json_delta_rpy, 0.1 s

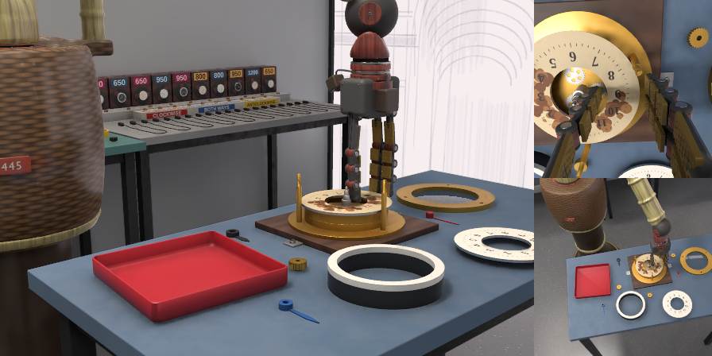R 441 538 63, 0 0 -100, -26 97 0, 52. Camera 1341 -67 334, -88 41 -23, 43 91 -1

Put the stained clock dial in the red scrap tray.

{"arm": {"grip": 0.22}}
